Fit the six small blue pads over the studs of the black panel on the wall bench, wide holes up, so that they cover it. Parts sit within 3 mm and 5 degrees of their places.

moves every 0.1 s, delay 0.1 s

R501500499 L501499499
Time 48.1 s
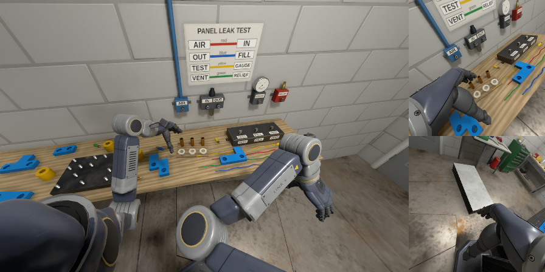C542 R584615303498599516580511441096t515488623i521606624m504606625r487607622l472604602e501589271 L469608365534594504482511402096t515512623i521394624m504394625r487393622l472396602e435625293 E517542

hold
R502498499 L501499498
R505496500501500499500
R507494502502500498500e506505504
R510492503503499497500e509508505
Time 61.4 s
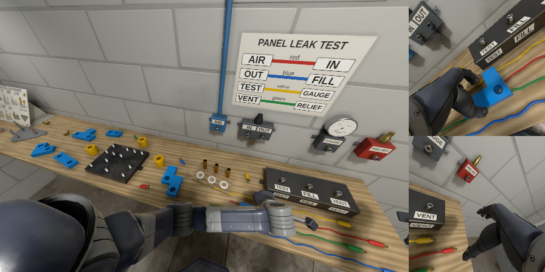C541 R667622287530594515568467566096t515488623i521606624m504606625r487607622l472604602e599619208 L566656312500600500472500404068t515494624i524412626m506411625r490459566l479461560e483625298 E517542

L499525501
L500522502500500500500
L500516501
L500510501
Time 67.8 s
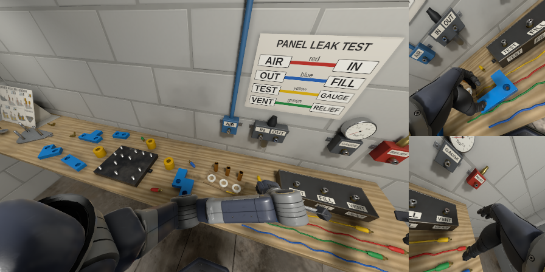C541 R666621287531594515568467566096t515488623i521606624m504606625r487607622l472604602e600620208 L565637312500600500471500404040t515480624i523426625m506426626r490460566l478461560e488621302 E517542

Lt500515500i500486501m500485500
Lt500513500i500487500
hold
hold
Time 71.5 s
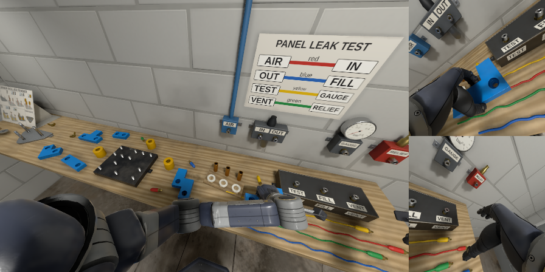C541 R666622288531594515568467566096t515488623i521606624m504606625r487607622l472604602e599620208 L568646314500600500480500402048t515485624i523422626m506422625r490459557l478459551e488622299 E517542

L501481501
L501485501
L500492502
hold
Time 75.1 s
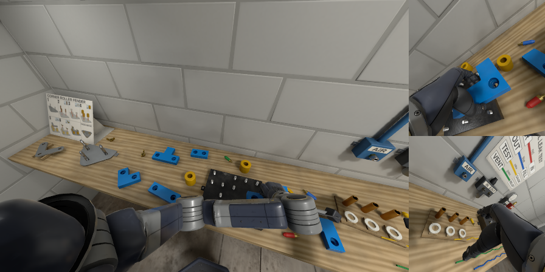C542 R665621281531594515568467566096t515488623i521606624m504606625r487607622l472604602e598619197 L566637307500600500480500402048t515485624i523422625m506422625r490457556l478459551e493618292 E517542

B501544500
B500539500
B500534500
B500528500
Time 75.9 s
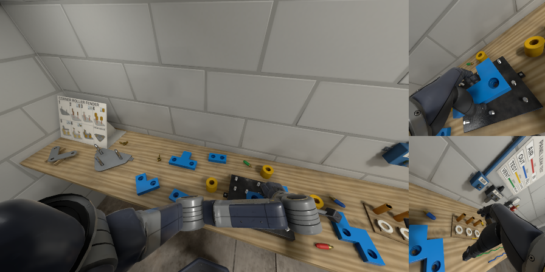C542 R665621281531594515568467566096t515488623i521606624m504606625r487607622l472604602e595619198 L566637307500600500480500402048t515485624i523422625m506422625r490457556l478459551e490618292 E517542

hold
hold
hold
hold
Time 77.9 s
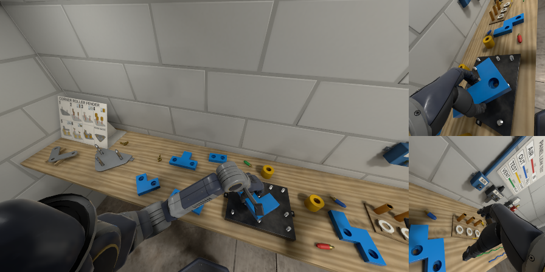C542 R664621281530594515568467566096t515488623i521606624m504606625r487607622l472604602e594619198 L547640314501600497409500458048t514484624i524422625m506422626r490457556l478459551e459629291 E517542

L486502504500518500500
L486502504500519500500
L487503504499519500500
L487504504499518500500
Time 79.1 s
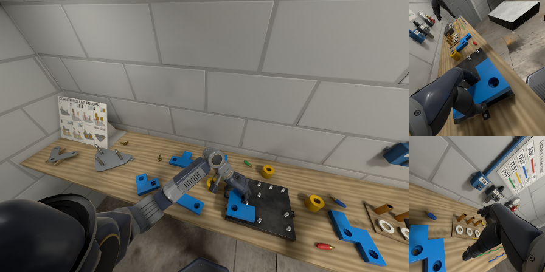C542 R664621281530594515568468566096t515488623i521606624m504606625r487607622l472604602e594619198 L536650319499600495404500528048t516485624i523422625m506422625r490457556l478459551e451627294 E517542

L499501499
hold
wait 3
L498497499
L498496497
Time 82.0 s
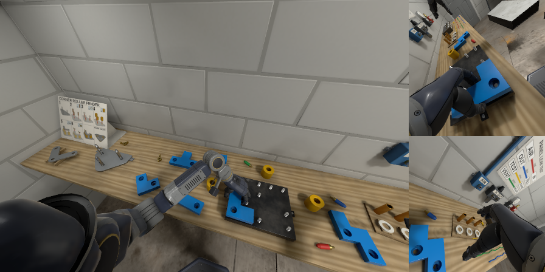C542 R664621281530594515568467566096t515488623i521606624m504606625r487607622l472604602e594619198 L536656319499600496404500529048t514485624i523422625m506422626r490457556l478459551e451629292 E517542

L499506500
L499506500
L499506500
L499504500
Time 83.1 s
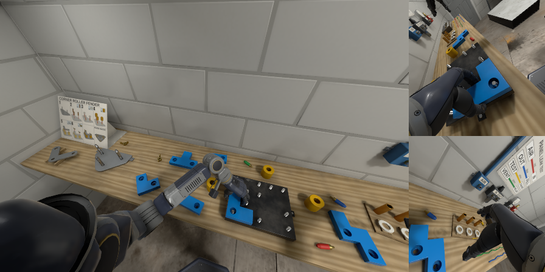C542 R664621281530594515568467566096t515488623i521606624m504606625r487607622l472604602e594619198 L536659319500600496404501529050t515487624i524421625m506422626r490457556l478459551e451629291 E517542

Lt500503500i500496500m500495500
Lt500506500i500494500m500491500r500501502l500500503
Lt500504500i500496500m500490499r500502506l500501503
Lm501489499r500501504l501502506
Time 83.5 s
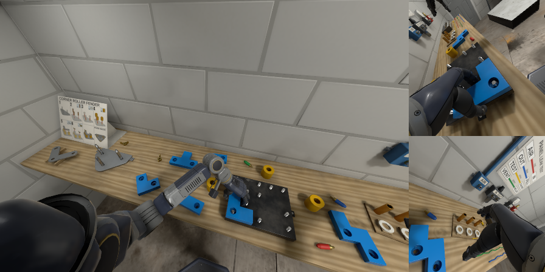C542 R665621281530594515568467566096t515488623i521606624m504606625r487607622l472604602e595619198 L536659320500600496404501529059t514491624i524416625m506420626r490458557l478459552e452629291 E517542

Lm501490499l500501504
L501499498m501490500r500500502
L501492497l500500502
L500484497501500500500t501502500i500497500m501489500r500500502
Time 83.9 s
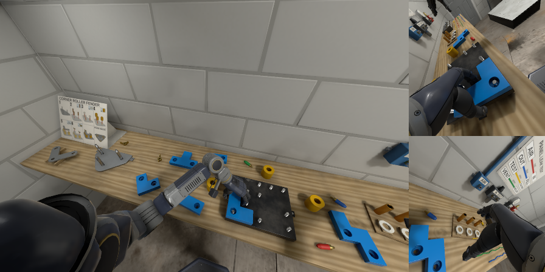C542 R665621281530594515568467566096t515488623i521606624m504606625r487607622l472604602e595619198 L536659320500600496404501528064t514493624i524414625m506413625r490459562l478460557e451629291 E517542

L498477501502495499500r500500502
L497474506503490498500m500500501r500500502l501500501e496498503
L495476511504487497500t500501500m500505501r500500502
L494480515506486495500m500506501
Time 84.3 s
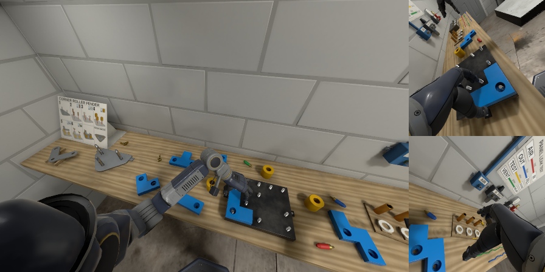C542 R664621281530594515568467566096t515488623i521606624m504606625r487607622l472604602e594619198 L536649321502600500402502519070t515494624i524412625m507406625r490459564l478460559e450629292 E517542

L494485517507485494500m500504500r500501501l500501501
L494489518507485493500r500501501
L493492520507485493500
L493495522507485493500
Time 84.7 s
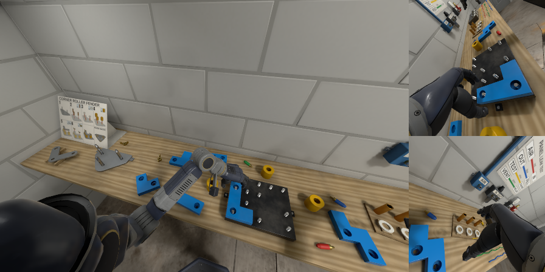C542 R664621281530594515568467566096t515488623i521606624m504606625r487607622l472604602e594619198 L534643330510599511401511497068t515495624i524412625m507411625r490460566l478461560e449631287 E517542

L492497524506484493500
L492497525504484493500
L492498526501484493500
L493499527500483494500
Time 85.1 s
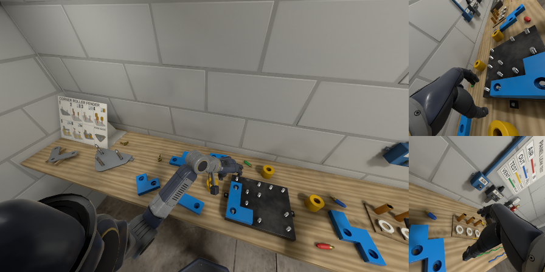C542 R664621281530594515568467566096t515488623i521606624m504606625r487607622l472604602e594619198 L532641341517596521406522474068t515495624i524412625m506411625r490460566l478461560e448633280 E517542

L493499527499483495500
L493499528497483496500
L492499529497482496500
L492499528497482496500
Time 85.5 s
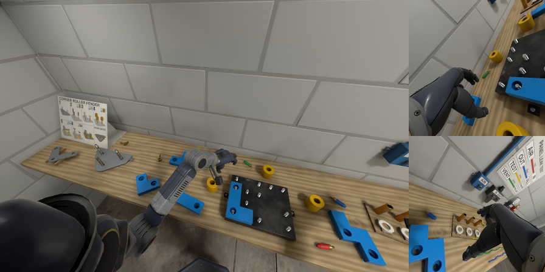C542 R664621281530594515568467566096t515488623i521606624m504606625r487607622l472604602e594619198 L529641354517596523418527450068t515495624i524412625m506411625r490460566l478461560e449633281 E517542

L493500527496483497500
L493500528495483498500
L493501527494483499500
L494502526493484501500
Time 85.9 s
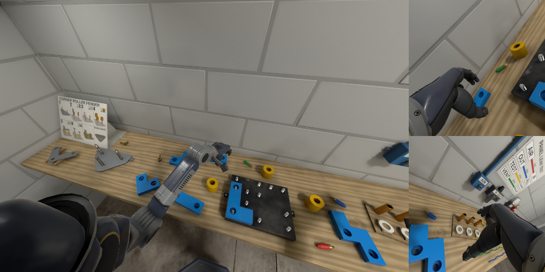C542 R664621281530594515568467566096t515488623i521606624m504606625r487607622l472604602e594619198 L526641367515597520435525428068t515495624i524412625m506411625r490460566l478461560e451631286 E517542

L494502525492484502500
L494503525492485503500
L495505524492485504500
L495508523492485504500
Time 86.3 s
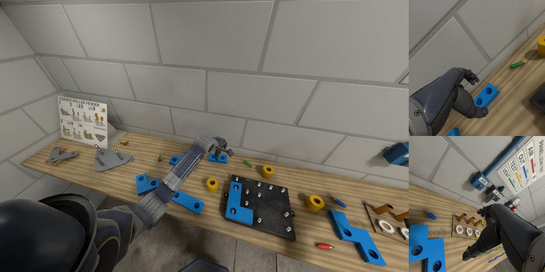C542 R664621281530594515568467566096t515488623i521606624m504606625r487607622l472604602e594619198 L524643378508599511454513412068t515495624i524412625m506411625r490460566l478461560e455626297 E517542

L495511520493485504500
L495515516494485504500
L497519512497487503500e508491510
L498521507498490502500
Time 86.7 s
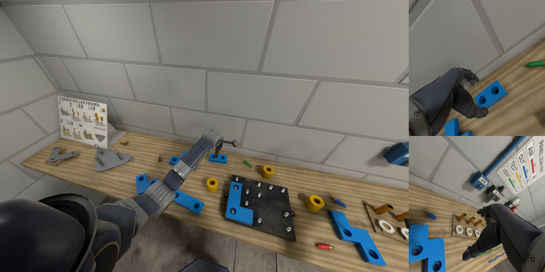C542 R664621281530594515568467566096t515488623i521606624m504606625r487607622l472604602e594619198 L522649386501600501474501403068t515495624i524412625m506411625r490460566l478461560e461620305 E517542

L498514503
hold
hold
hold
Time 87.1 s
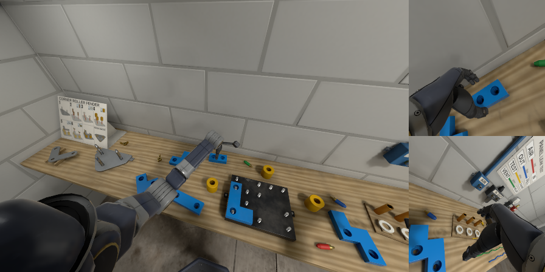C542 R664621281530594515568467566096t515488623i521606624m504606625r487607622l472604602e594619198 L522654387499600500481500402068t515495624i524412625m507411625r490460566l478461560e462619306 E517542

L498511499501499500500
L498522499
L499524499500499499500
L499520499
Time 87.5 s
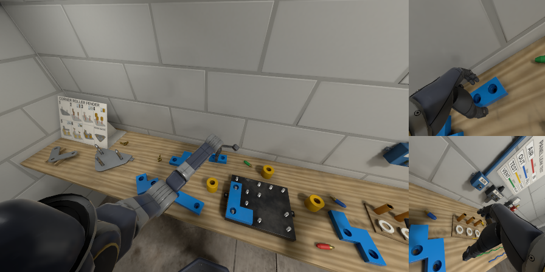C542 R664621281530594515568467566096t515488623i521606624m504606625r487607622l472604602e594619198 L522660387499600500482500402068t515495624i524412625m507411625r490460566l478461560e462620305 E517542

L499513499
L499508499
hold
hold
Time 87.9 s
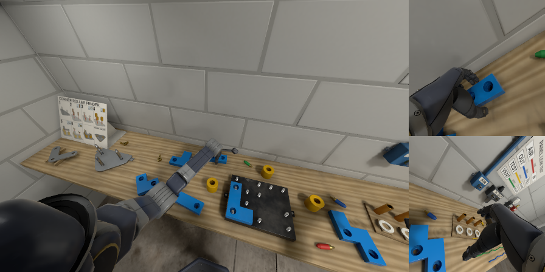C542 R664621281530594515568467566096t515488623i521606624m504606625r487607622l472604602e594619198 L522666387500600500482500402068t515495624i524412625m506411625r490460566l478461560e463621303 E517542

Lt500496500i500504500m500504500
Lt500488500i500512500m500512500
Li500512500m500512500
Lt500495500i500506500m500507500
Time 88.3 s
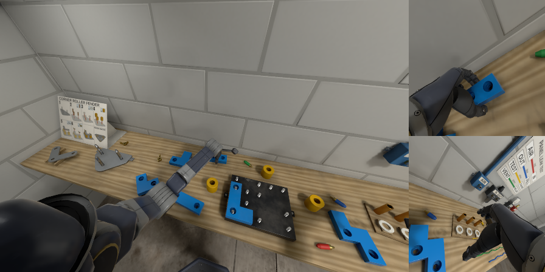C542 R664621281530594515568467566096t515488623i521606624m504606625r487607622l472604602e594619198 L522666387500600500482500402054t515488625i524419625m506419626r490460566l478461560e463621303 E517542

Lt500493499m500502499r500500499l501499499
Lt501480497i499507499m500507498r500500497l501499498
Lt502468493i499514498m499513496l501500497
Lm499514496r500500497l501500497
Lt503468491i498519496m499518495r500500497
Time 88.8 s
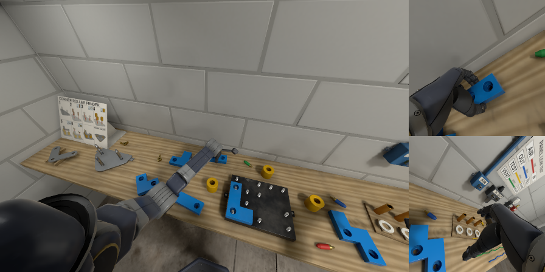C542 R664621281530594515568467566096t515488623i521606624m504606625r487607622l472604602e594619198 L522666387500600500482500402048t515484624i524421625m507421625r490460563l479461558e463621303 E517542

L499496500t503469492r500500497l501500498
L499492500t503471493i499518497m500517496r500500497l500500498
L499484499t502472493i499516497m500515496l500500498
L498478499t502474494i499514498m500513497r500499497l500500498
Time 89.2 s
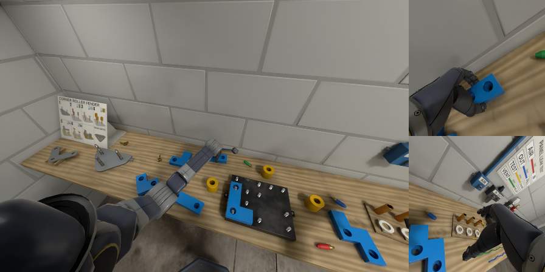C542 R664621281530594515568467566096t515488623i521606624m504606625r487607622l472604602e594619198 L522665387500600500482500402047t515484625i523422625m506422625r490460560l479461555e463621303 E517542

L499473499t501476495i499512498m499512497l500499498
L499474499t501478496i499511499m499511498l500499498
L499483499t501479496m500510498r500499499
Lt501480496i499510499r500499499l500499499
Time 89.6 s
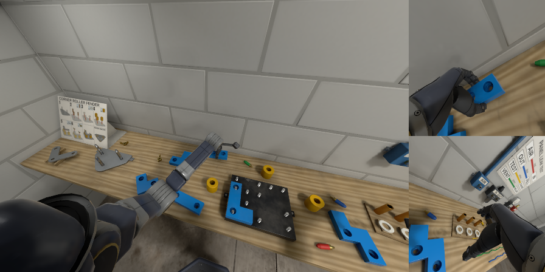C542 R664621281530594515568467566096t515488623i521606624m504606625r487607622l472604602e594619198 L522654387500600501482501402048t515484625i524422626m506422625r490459557l479460552e463619305 E517542

Lt501481496
Lr499499499l500499499
L500497499t501480496i499511498r499499499
L505487495500501500500t501477496i499512498m499511497
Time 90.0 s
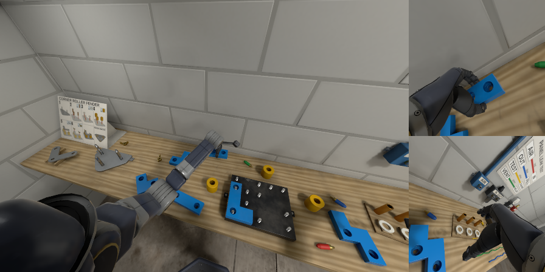C542 R664621281530594515568467566096t515488623i521606624m504606625r487607622l472604602e594619198 L522653387500600500482500402048t515485624i524422626m507422625r490458556l478459551e463619305 E517542

L511476489t501476495i499513498m499512497r500499499
L518474482500502500500
L524479476r500499500
L530486472500502499500t502476495
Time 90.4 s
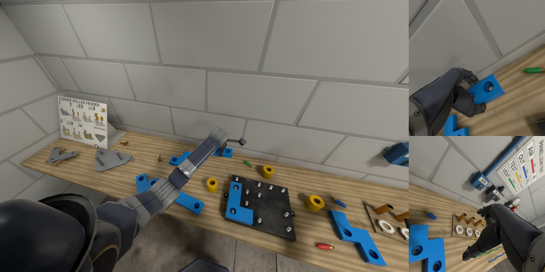C542 R664621281530594515568467566096t515488623i521606624m504606625r487607622l472604602e594619198 L530644380500600500480500402048t515485624i524422626m506422625r490457556l478458551e466618306 E517542

L533490469500502499500e513497499
L533494468500502500500
L534497468500502500500
L534499468
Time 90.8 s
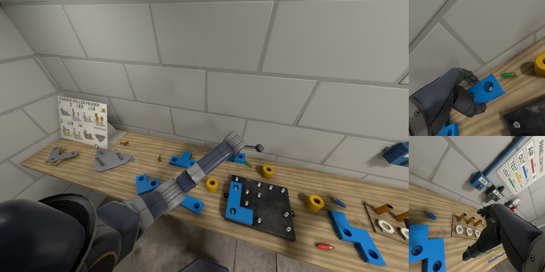C542 R664621281530594515568467566096t515488623i521606624m504606625r487607622l472604602e594619198 L543641368501600501477501403048t515485624i524422626m506422625r490457556l478458551e471617305 E517542

L534499468499502499500
L534499468
L534500468500502500500
L533501468500502500500
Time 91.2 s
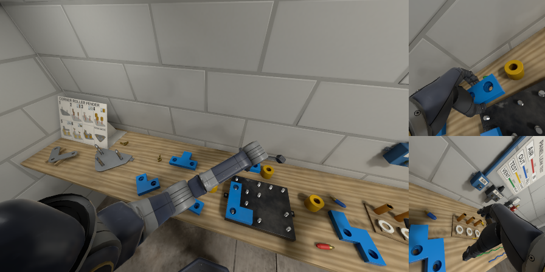C542 R664621281530594515568467566096t515488623i521606624m504606625r487607622l472604602e594619198 L558641354501600500475500403048t515485624i524422626m506422625r490457556l478458551e479616303 E517542

L531502470500502499500
L528505474500502499500
L523509477
L517513483500501499500
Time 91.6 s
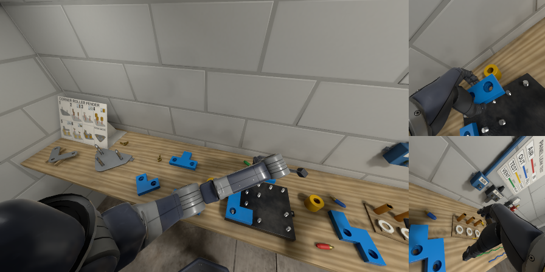C542 R664621281530594515568467566096t515488623i521606624m504606625r487607622l472604602e594619198 L572644342501600500472500404048t515485624i524422626m506422625r490457556l478458551e488614300 E517542

L511515488
L505514494
L501510498
L498504499
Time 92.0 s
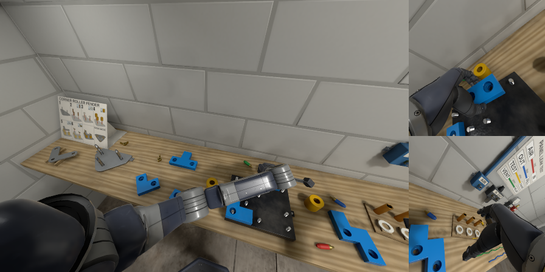C542 R664621281530594515568467566096t515488623i521606624m504606625r487607622l472604602e594619198 L577650338502600500472500404048t515485624i524422626m506422625r490457556l478458551e491614297 E517542

L498501499e499499503
hold
hold
L498500500
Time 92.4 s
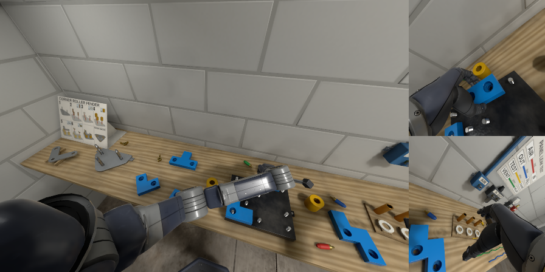C542 R664621281530594515568467566096t515488623i521606624m504606625r487607622l472604602e594619198 L577651338502600500472501404048t515485624i524422626m506422625r490457556l478458551e491614298 E517542

L498502500
L498503500
L499503499
L499503499
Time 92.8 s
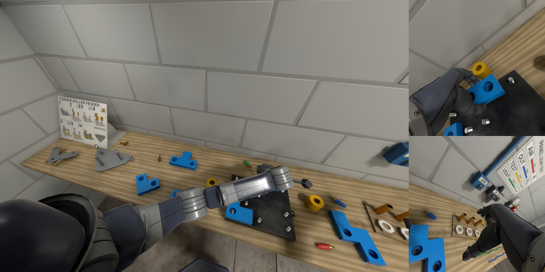C542 R664621281530594515568467566096t515488623i521606624m504606625r487607622l472604602e594619198 L576652338502600500472500404048t515485624i524422626m506422625r490457556l478458551e491614297 E517542

L499503499
L499504499
L498506499
L498506499
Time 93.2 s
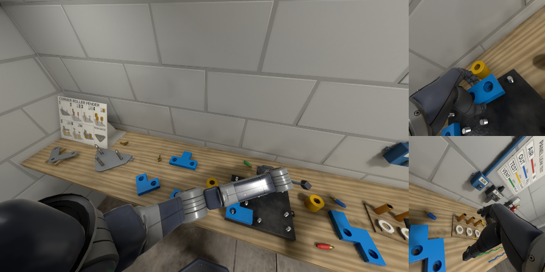C542 R664621281530594515568467566096t515488623i521606624m504606625r487607622l472604602e594619198 L577654338502600500471500404048t515485624i524422626m506422625r490457556l478458551e490615297 E517542

L498506500
L499506500
L499506499
hold
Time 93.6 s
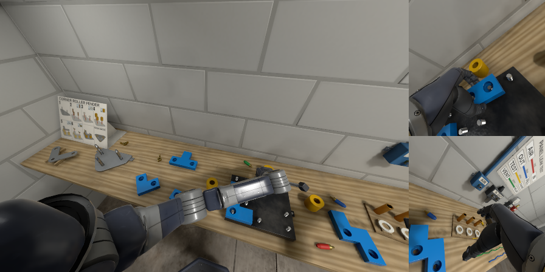C542 R664621281530594515568467566096t515488623i521606624m504606625r487607622l472604602e594619198 L576658338502600500471500404048t515485624i524422626m506422625r490457556l478458551e490615297 E517542

hold
hold
L499499500t501488498i499506499m500506499
Lt499500500i500501500m500501500
Lt500501500i500498500m500498500
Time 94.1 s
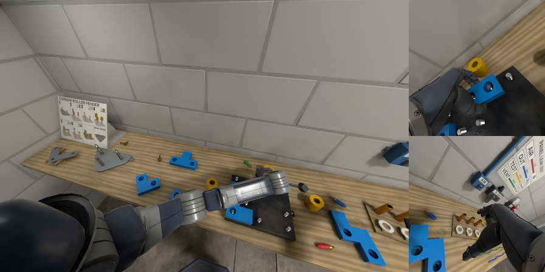C542 R664621281530594515568467566096t515488623i521606624m504606625r487607622l472604602e594619198 L577658338502600500472501404048t515485624i523422626m506422625r490457556l478458551e490616296 E517542

Lt500502500i500497500m500497500
Lt500503500i500496500m500496500
Lt500507500i500493500m500494500r500501502l500501501
Lt500505500i500495500r500500504l501503503
Lr500501504l501502505
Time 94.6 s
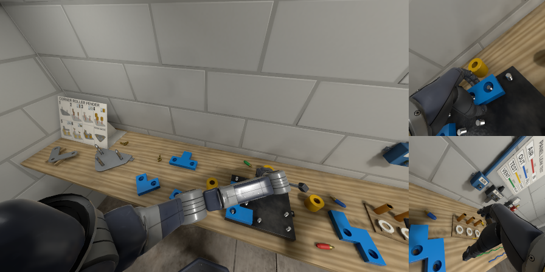C542 R664621281530594515568467566096t515488623i521606624m504606625r487607622l472604602e594619198 L577658338502600500471501404061t514491624i524416626m506416626r490458557l478459551e490615296 E517542

Lr500502506
Lr500502505
L498495499r500501504l500499503
L498487499
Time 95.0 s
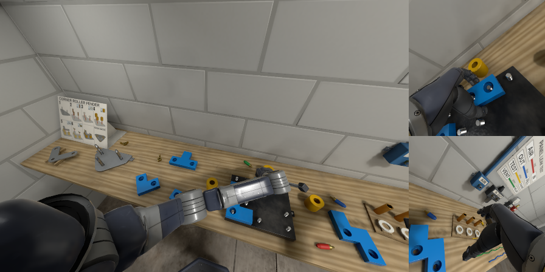C542 R664621281530594515568467566096t515488623i521606624m504606625r487607622l472604602e594619198 L577658338502600500471501404064t514493624i524414626m506414626r490459563l479461556e490615296 E517542

L494478498501501500500t501502500i500497500m500497500r500500502l500500502
L486471497503501498500
L475471495505502496500t500502500l500500501
L464476492507502494500t500501500l501500501
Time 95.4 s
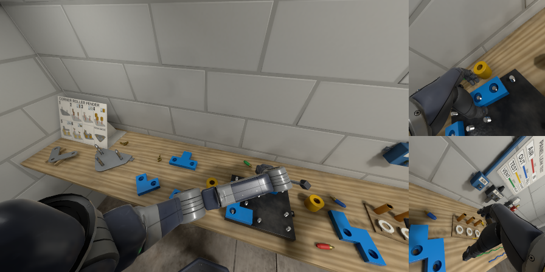C542 R664621281530594515568468566096t515488623i521606624m504606625r487607622l472604602e594619198 L574650338504600502471503404067t515494624i524412626m506412626r490460566l478461558e487616297 E517542

L456483491509502492500
L451491490511502491500
L449495489510502491500
L448498488508502493500
